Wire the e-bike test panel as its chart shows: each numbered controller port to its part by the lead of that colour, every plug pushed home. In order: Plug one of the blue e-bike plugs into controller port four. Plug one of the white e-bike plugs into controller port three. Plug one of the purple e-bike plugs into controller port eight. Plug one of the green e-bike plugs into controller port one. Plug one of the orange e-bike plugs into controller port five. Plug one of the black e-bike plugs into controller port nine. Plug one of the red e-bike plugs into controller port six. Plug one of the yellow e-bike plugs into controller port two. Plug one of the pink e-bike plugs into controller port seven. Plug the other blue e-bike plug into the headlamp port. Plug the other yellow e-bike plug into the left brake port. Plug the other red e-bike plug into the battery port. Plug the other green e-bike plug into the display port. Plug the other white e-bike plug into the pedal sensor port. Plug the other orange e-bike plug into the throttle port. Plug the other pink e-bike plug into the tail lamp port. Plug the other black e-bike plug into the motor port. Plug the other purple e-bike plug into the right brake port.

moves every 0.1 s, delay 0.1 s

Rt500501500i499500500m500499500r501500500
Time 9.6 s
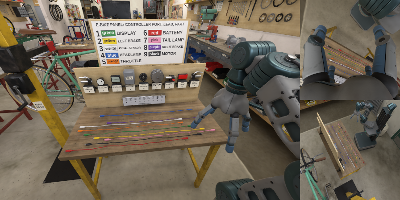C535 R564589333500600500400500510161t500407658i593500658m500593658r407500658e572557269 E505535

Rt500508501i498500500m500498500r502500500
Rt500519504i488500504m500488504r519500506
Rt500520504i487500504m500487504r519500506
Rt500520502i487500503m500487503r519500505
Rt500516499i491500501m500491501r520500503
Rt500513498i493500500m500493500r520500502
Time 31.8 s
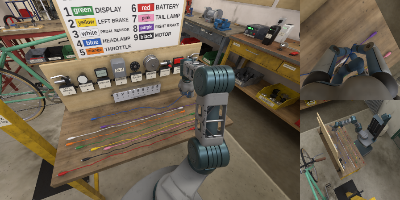C544 R562645416522594525549511413003t500490657i521500658m500512656r523500598e549559334 E473543

R463499488502482494500
R464499488502482495500
R463499488502483495500
R463499488503483495500
R464499487503483495500
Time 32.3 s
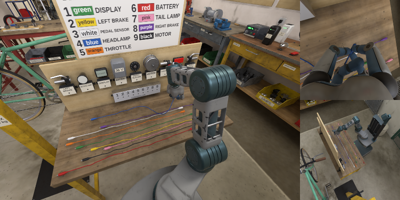C544 R542645410522591536575508434003t500490657i521500657m500512656r523500598e543555325 E473543

R465499487504483496500
R465499488504483496500
R465499488504483497500
R464499488504482497500
R465500488505482497500
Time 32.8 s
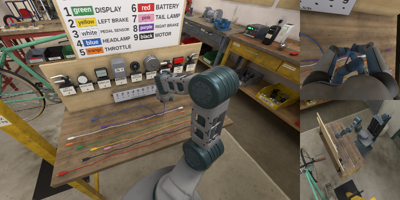C544 R523644404515586549592506461003t500490657i521500657m500512656r523500598e541553318 E473543

R465500488505482497500
R465499488506483498500i502500500
R466499489506483498500i503500500
R466499489506483499500
R466500489505482499500i501500500
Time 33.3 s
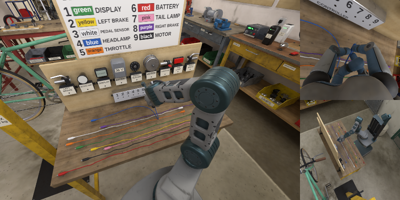C544 R504643398502579561600503493003t500490657i522500657m500512656r523500598e540552314 E473543

R466499488506482499500
R466499489506483499500
R466501491506483500500
R467502496505484500500
R472506507504488501500e487505508
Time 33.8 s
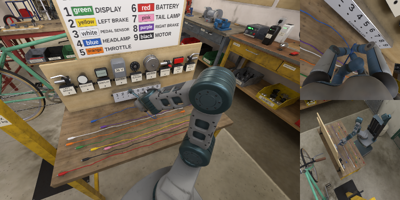C544 R486643393483573567597501524003t500490657i523500657m500512656r523500598e539552313 E473543

R476510518503492501500
R484512524
R488512525500498500500
R492511523
R495508520
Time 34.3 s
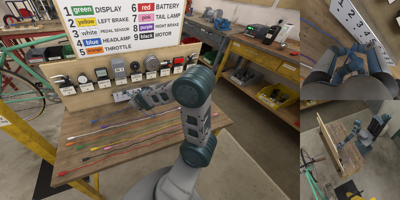C544 R476648403476571567594500534003t500490657i523500657m500512656r523500598e529555321 E473543

R497505512
hold
hold
hold
hold
R499500503501501501500
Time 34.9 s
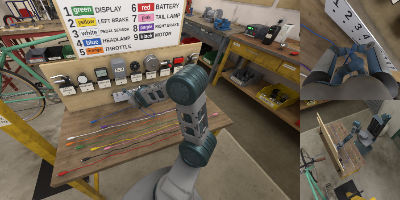C544 R474650407476570567594500535003t500490657i523500657m500512656r523500598e526556325 E473543

R498500506503501501500
R497500507503501501500
R498500506502501501500
R498499506502501501500
R499500504
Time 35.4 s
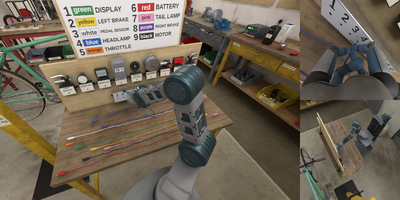C544 R473650410475567570594500533003t500490657i523500657m500512656r523500598e524557326 E473543

R499500503
R499500503
hold
hold
hold
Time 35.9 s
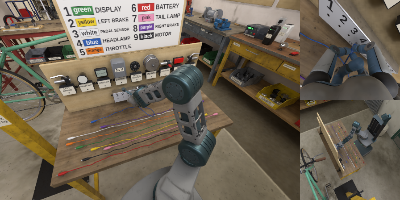C544 R473650411476567570595500533003t500490657i523500657m500512656r523500598e523558327 E473543

R499500503
R498500506
R497500507
R497500508
R497499509
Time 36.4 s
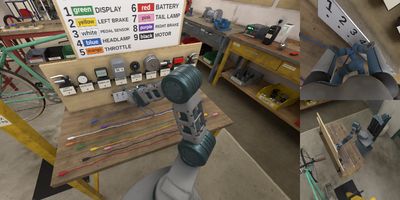C543 R472650413476567570594500533003t500490657i523500657m500512656r523500598e523558328 E473543

R497499510
R497499510
hold
hold
hold
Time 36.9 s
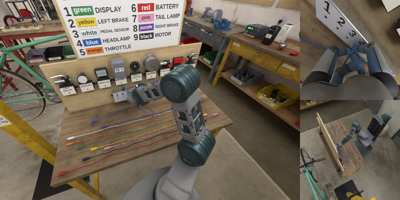C543 R472650414476568570594500533003t500491656i523500657m500512656r523500598e522558329 E473543

R500499502
R501499498
R502500494
R503500491
R504500489
R504499491
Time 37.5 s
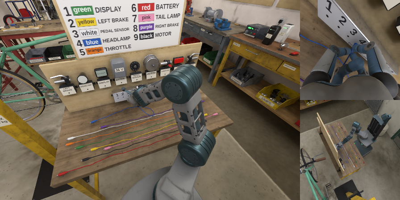C544 R473650412475567570595500533003t500491657i523500657m500512656r523500598e523558327 E473543

R502500494
hold
hold
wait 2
Rt500493501i509500500m500504501
Ri508500499
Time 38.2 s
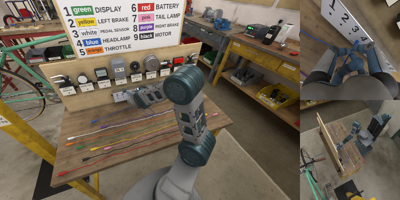C544 R474650409475567570595500533002t500491657i523500657m500512656r523500598e524557326 E473543

Ri508500499
Ri510500500
Ri512500501
Ri513500501
hold
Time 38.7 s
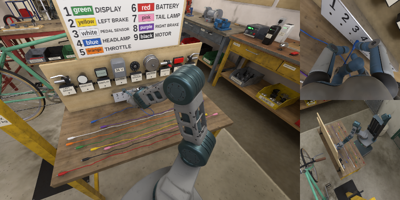C544 R474650409476567570595500533013t500484658i536500657m500516657r523500598e524557326 E473543

Ri506500500
hold
hold
R501490494
R500480487499498499500
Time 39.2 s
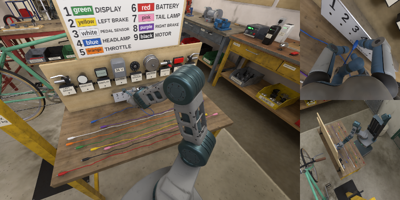C544 R474650409476567570595500533013t500484658i545500657m500516657r523500598e524557326 E473543

R491479480496493498500
R480484476494487497500
R472492477493484496500
R470498478492483496500
R468501480492482496500
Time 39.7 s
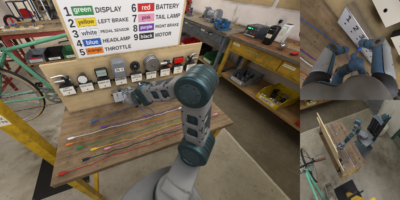C544 R467642399468572561588499547013t500484658i545500657m500516657r523500598e530554320 E473543

R468501479493482495500
R468500479493483495500
R469501480493483495500
R469501480494483494500
R468501479495482494500
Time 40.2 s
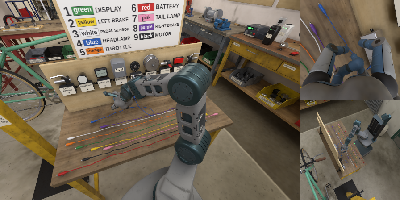C544 R450643388459582539569500572013t500484658i545500657m500516657r523500598e526554323 E473543

R467501479495482493500
R468501480495483493500
R467501480496483493500e475509511
R467501479496483493500
R468501479497483492500
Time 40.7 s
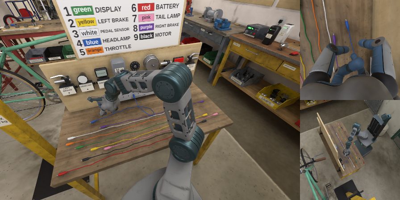C544 R433643376461590519543500590013t500484658i545500657m500516657r523500598e514557328 E473543

R467502479497483492500
R467502479498483492500
R467501479498483492500
R467501478499483492500
R466502478500483492500
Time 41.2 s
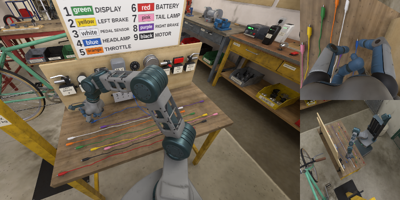C544 R416644365471596504513500599013t500484658i545500657m500516657r523500598e496561332 E473543

R466502478500483492500
R466502478500483492500
R467502478501483492500
R469504479502484492500
R473513482502487494500
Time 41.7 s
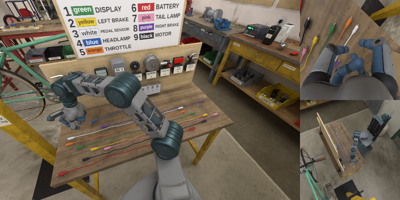C544 R398645353486599497481500598013t500484658i545500657m500516657r523500598e475568332 E473543

R479522486502490495500e471520494
R488526492
R495524497
R499515500
hold
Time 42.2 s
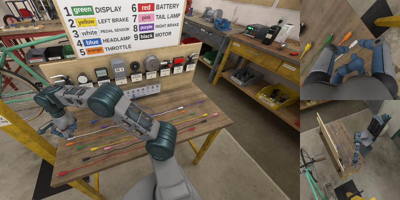C544 R389655347495600498467500594013t500484658i545500657m500516657r523500598e461577330 E473543

hold
hold
hold
R500500500500499500500
R500501500
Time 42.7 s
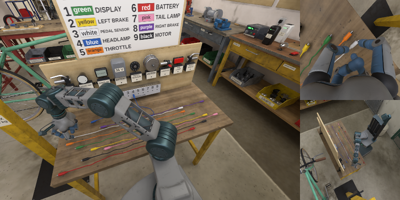C544 R389657347494600498467500594013t500484658i545500657m500516657r523500598e461577330 E473543

R500506500
R500512500500501499500
R500513500
R499511500
R500508500
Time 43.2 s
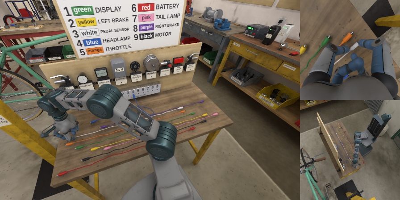C544 R389661347495600498467500594013t500484658i545500657m500516657r523500598e460578330 E473543

R500507500
hold
hold
Ri499500500
R500501500
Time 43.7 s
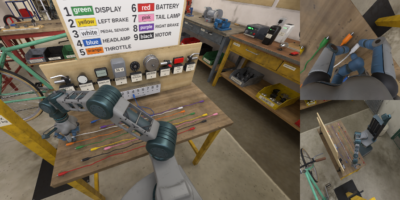C544 R389664347495600498467500594013t500484658i546500657m500516657r523500598e460579330 E473543

hold
Rt500502500m500498500
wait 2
Rt500502500m500497499
Rt500502500m500497499
Rt500502500m500497499
Rt500503499m500497499
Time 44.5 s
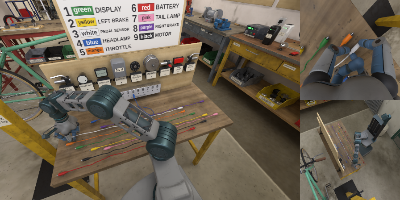C544 R389664347495600498467500594007t500487658i546500657m500513657r523500598e460579330 E473543

Rt500504499m500497499
Rm500497499
Rt500504499m500497498
Rt500504498m500496498
hold
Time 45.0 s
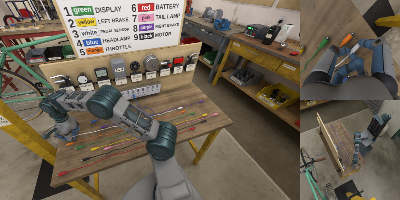C544 R389664347495600498467500594003t500490657i546500657m500511656r523500598e460579330 E473543

hold
Rt500498500i501500500m500502500
Ri501500500
Rt500498500i499500500
Rt500498500i499500500m500502500
Rt500498500
Rt500498500
Rt500497500m500502500
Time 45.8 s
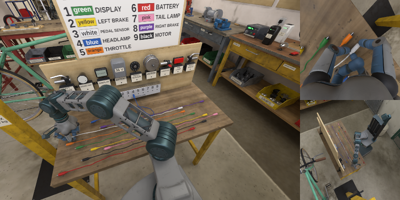C544 R389664347495600498467500594009t500487657i546500657m500514656r523500598e460579330 E473543

hold
Rt500496501
hold
hold
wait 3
R501500500500500501500
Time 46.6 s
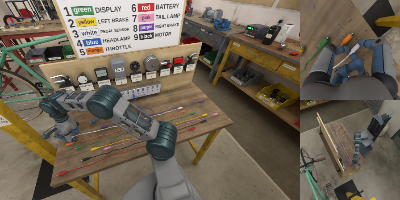C544 R389664347495600498467500594015t500482658i546500657m500516656r523500598e460579330 E473543

hold
R501500500499500501500
R500501500499500501500
hold
R500500500
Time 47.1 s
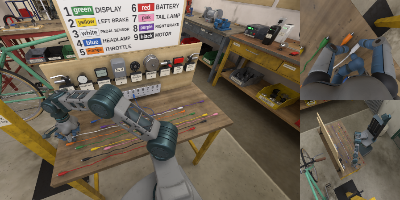C544 R389664347493600497467500594015t500482658i546500657m500516656r523500598e461579331 E473543

hold
hold
hold
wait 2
R500500500500500501500
hold
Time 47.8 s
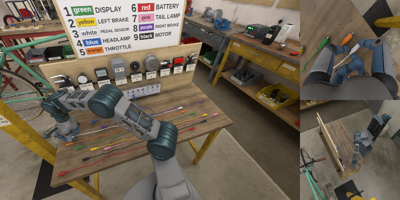C544 R389664347493600497467500594015t500482658i546500657m500516656r523500598e461579331 E473543

hold
hold
hold
hold
hold
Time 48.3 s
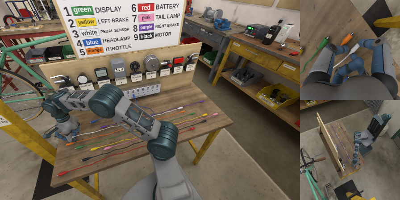C544 R389664347492600497467500594013t500483658i546500657m500515656r523500598e461578331 E473543

Rt500502500m500498500
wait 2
Rt500502500
Rt500502500m500498500
Rt500502500
Rt500503500
Rt500503499m500498499
Rt500504499m500498499
Rt500504498
Rt500504499m500498500
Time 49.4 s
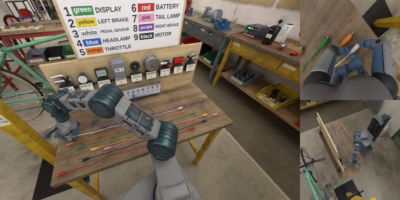C544 R389664347492600497467500594005t500488657i546500657m500512656r523500598e461578331 E473543

Rt500504499
hold
R500499500
R500498500
R500496500499500501500
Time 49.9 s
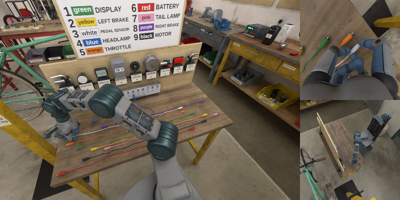C544 R389664347492600497467500594003t500491657i546500657m500512657r523500598e461578331 E473543

R501493501498500504500m500497498
R503490502498500507500t500502499
R503488501497500508500
R503487500497500509500
R503487501496500509500
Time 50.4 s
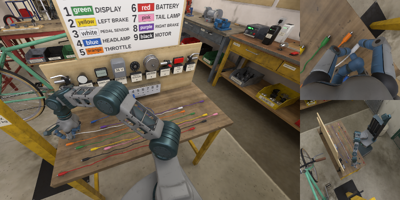C544 R390660347484598494467500594003t500491657i546500657m500513657r523500598e467576332 E473543

R503488501496500509500
R502490502497500508500
R501494500498500505500
hold
R500500500
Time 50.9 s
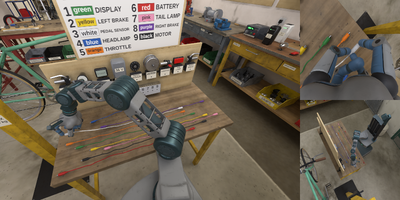C544 R390654347470595490467500594003t500491657i546500657m500513657r523500598e475572334 E473543

hold
hold
Ri489500500
Ri493500502
Ri493500502
